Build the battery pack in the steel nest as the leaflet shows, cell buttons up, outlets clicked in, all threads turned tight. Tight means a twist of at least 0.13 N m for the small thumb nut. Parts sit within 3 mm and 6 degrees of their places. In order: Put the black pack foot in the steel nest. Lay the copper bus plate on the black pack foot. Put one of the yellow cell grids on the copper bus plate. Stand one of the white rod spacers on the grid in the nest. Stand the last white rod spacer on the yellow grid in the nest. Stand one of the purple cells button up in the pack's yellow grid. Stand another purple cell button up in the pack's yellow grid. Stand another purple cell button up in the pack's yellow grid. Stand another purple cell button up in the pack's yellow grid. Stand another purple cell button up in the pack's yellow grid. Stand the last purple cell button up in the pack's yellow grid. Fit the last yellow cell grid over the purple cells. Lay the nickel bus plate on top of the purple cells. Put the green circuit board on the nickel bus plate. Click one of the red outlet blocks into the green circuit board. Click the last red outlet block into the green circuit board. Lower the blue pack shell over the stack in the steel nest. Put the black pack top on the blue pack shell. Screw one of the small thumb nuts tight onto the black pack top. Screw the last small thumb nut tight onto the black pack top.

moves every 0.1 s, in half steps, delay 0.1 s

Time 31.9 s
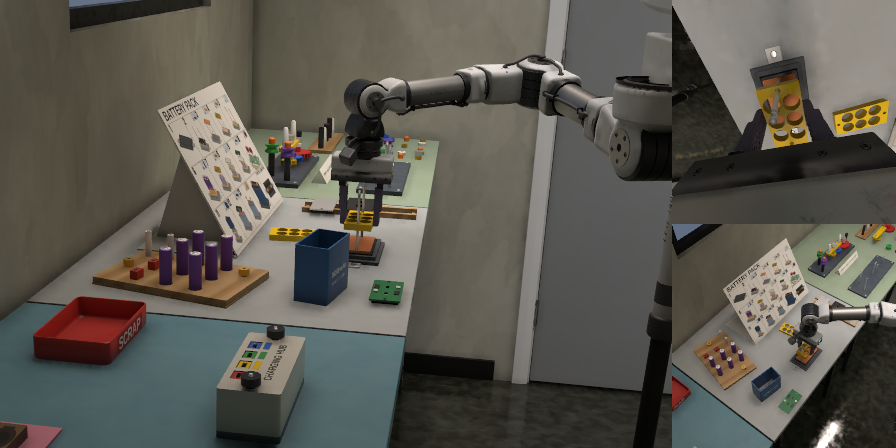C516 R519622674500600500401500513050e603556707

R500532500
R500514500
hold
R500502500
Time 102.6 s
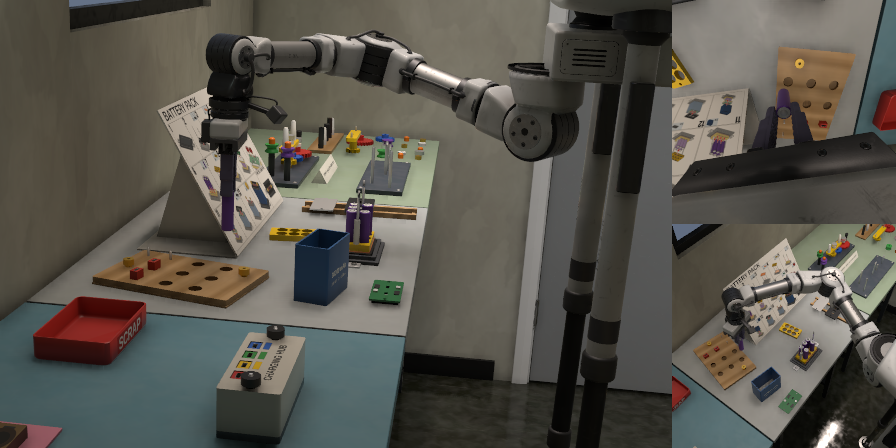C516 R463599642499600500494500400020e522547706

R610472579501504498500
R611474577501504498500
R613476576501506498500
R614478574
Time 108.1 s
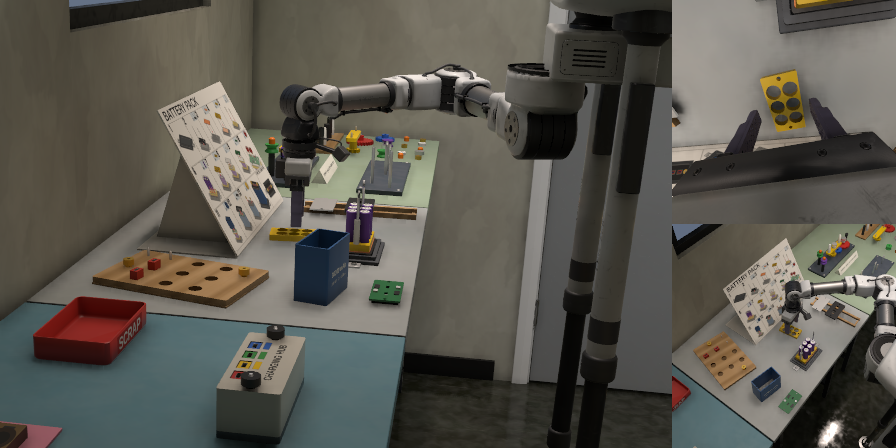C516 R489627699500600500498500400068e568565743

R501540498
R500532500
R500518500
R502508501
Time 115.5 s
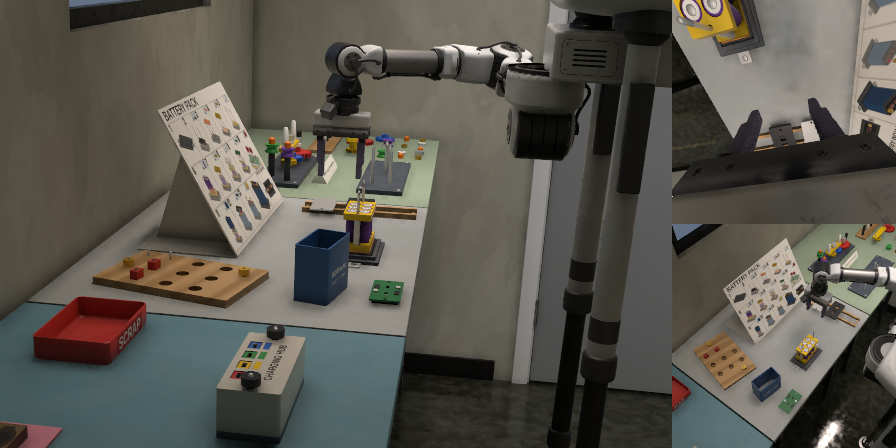C516 R509609719500600499401500512065e595554746

R473554615
R477550599
R481544583
R485536560
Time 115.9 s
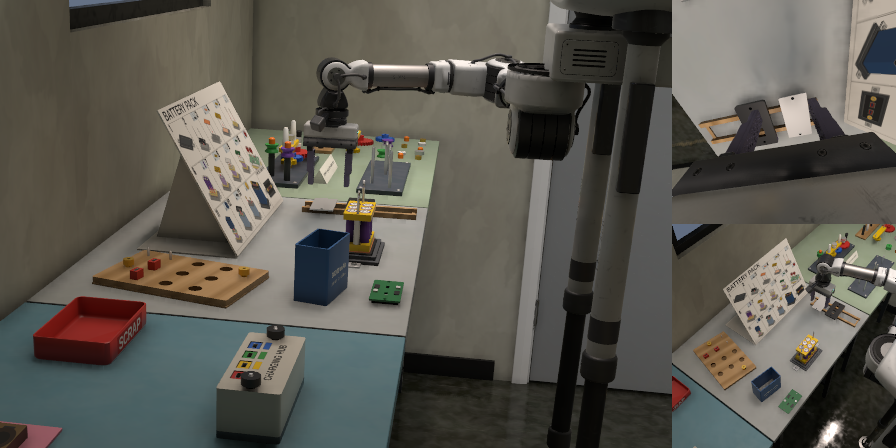C516 R504619742500600499401500511065e594560746

R489530540
R495522522
R498516512
hold
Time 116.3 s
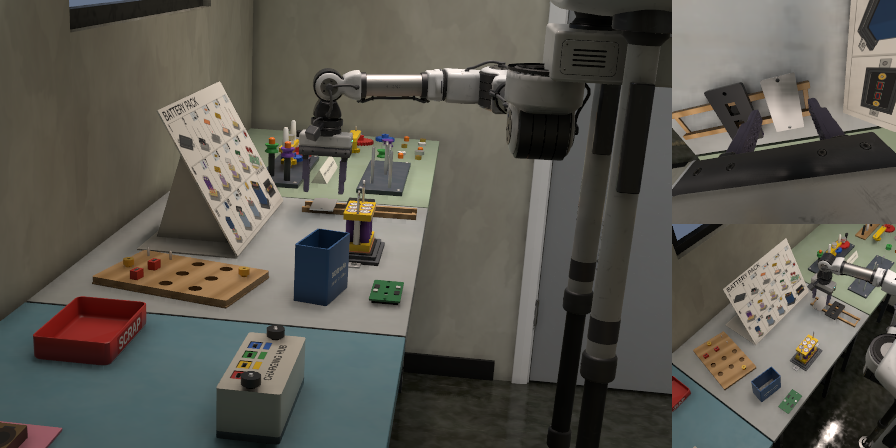C516 R502626751500600500401500511065e592564747

hold
hold
hold
hold
R500514500
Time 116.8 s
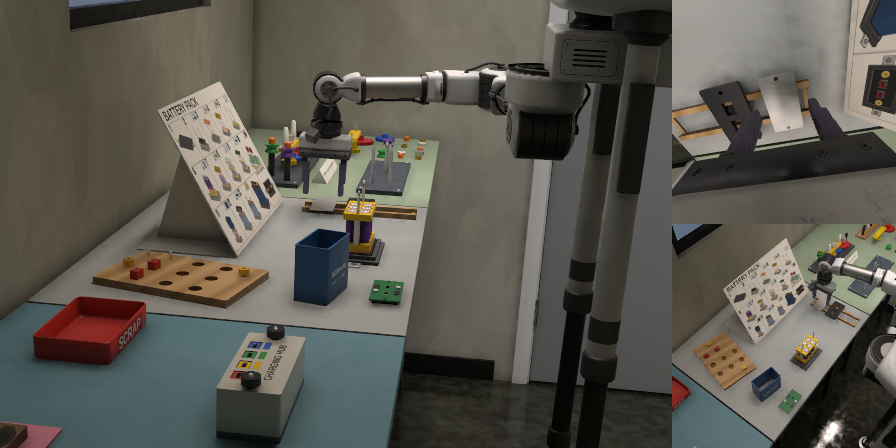C516 R501627752500600500401500511065e592564747

R503528499
R504534497
R503526499
R500516500
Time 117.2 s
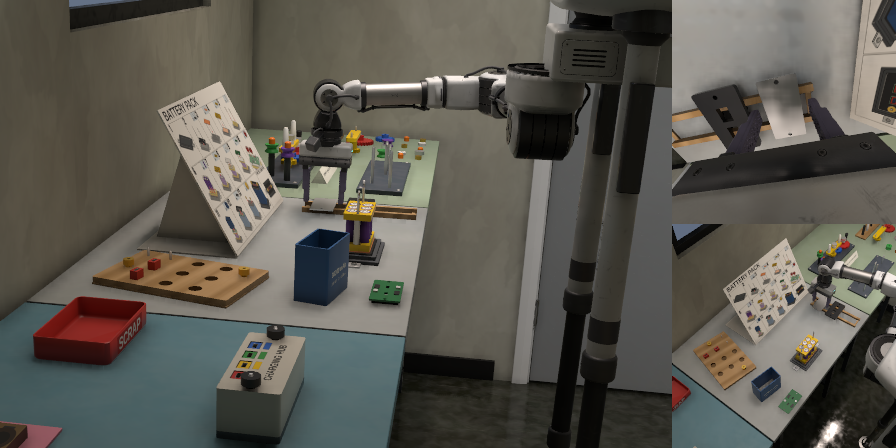C516 R502632752500600500401500511065e592566747

R500506500
hold
R500498500500500500476
hold
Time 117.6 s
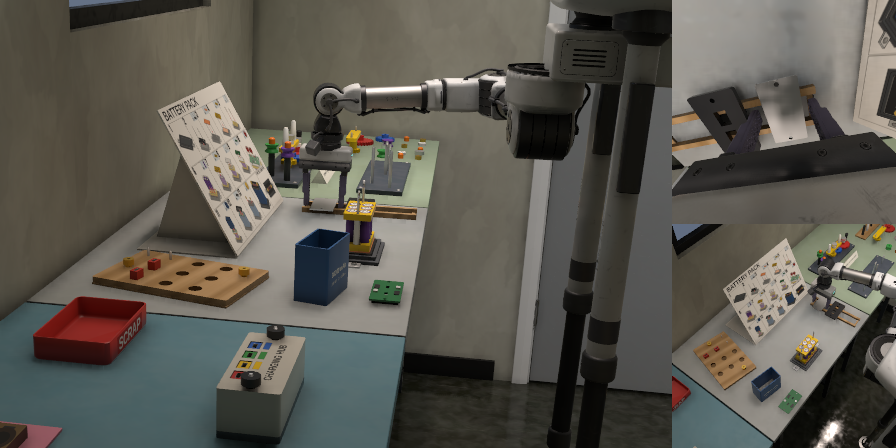C516 R502633752500600500401500511065e592567747

R500500500
hold
hold
hold
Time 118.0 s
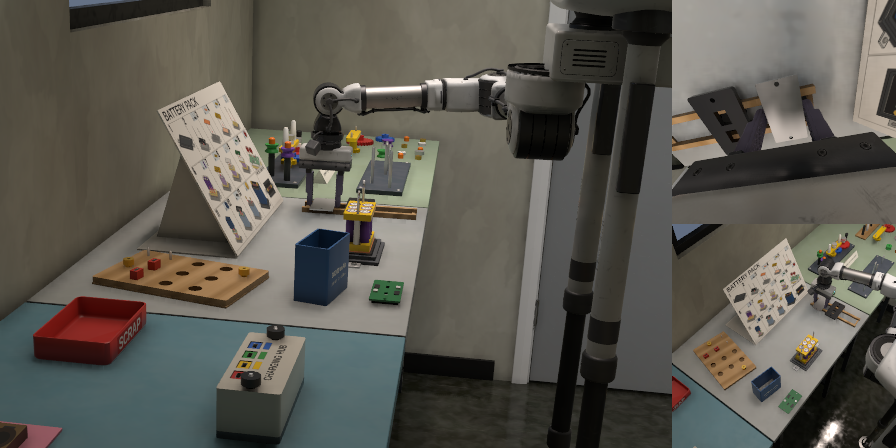C516 R502633752500600500401500511050e592567747

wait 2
R502476496
R503450486
R511426456
R517418423
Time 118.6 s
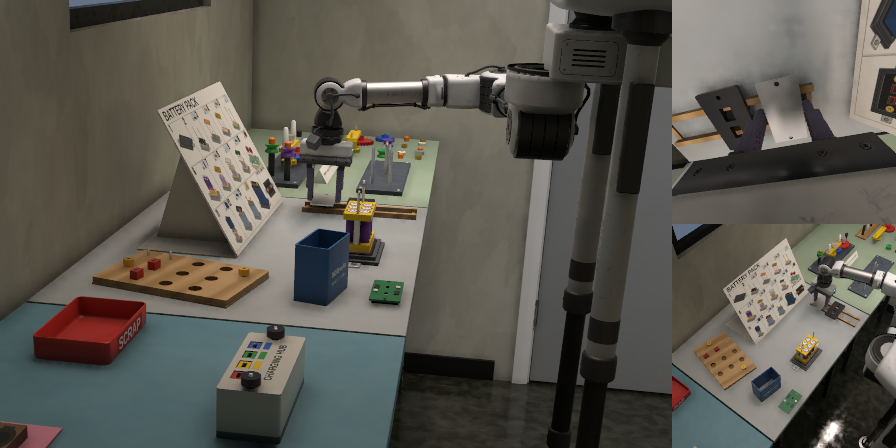C516 R502628751500600500401500511050e592565747

R524420399
R528428387501502498500
R529436381
R528440379498502499500
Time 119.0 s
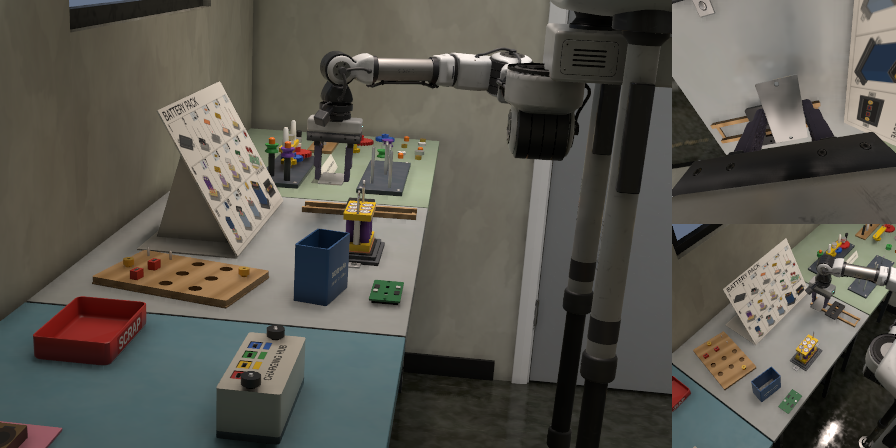C516 R507613732499600501401499512050e596555746

R529446377
R530450375
R529456372
R529460372
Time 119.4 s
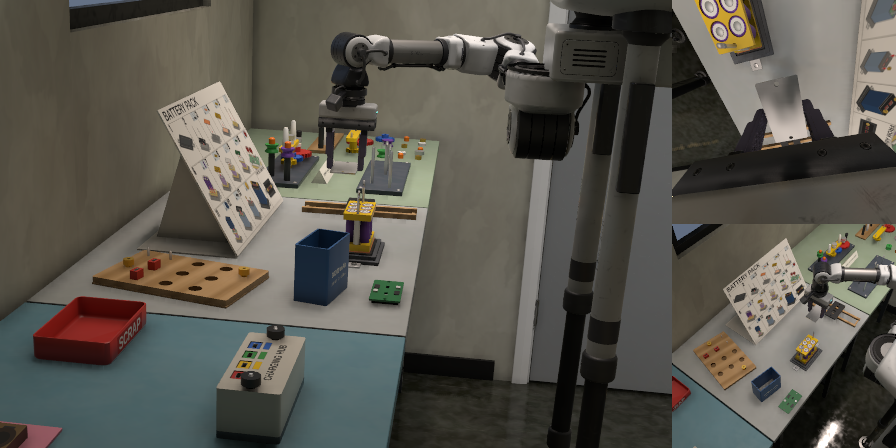C516 R512601708499600501401499513050e595547744

R527468385498502499500
R523476401
R518492426
R512504449
